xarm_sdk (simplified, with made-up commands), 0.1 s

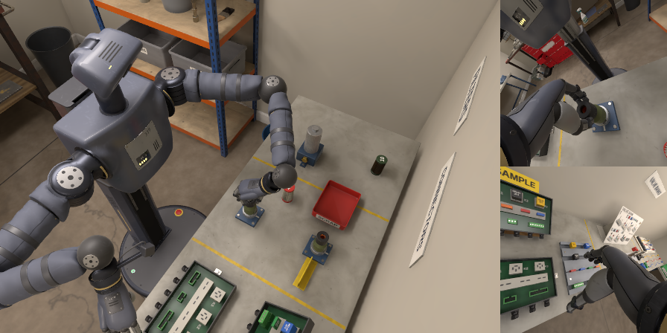R 403 -401 237, 0 0 -100, 77 -64 0, 96, tips 15 -12 123, 21 106 124, 4 106 125, -13 107 122, -28 104 102. L 438 98 108, 0 -1 -100, 96 28 -1, 31, tips 16 -23 124, 24 -70 125, 6 -70 125, -10 -43 56, -22 -42 51. Base. Camera 738 -434 1141, -29 51 -81, 87 50 0
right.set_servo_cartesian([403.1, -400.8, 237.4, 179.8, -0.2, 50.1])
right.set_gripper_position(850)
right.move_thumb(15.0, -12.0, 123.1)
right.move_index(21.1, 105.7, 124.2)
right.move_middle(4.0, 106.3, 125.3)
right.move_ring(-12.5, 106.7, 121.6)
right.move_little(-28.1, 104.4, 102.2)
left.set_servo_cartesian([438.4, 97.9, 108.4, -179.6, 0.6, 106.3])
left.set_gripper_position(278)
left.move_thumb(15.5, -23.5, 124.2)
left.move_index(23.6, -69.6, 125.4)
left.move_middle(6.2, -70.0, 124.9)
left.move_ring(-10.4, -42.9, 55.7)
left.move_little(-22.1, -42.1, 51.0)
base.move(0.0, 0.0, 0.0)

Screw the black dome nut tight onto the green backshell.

right.set_servo_cartesian([402.4, -401.0, 237.3, 179.8, -0.2, 50.1])
left.set_servo_cartesian([438.2, 97.7, 108.5, -180.0, 0.1, 86.2])
left.set_gripper_position(147)
left.move_thumb(15.0, -30.5, 122.7)
left.move_index(23.1, -66.1, 124.4)
left.move_middle(6.2, -66.5, 123.9)
left.move_ring(-10.1, -42.4, 55.7)
left.move_little(-21.4, -41.3, 50.9)
base.move(-0.1, 0.0, 0.0)
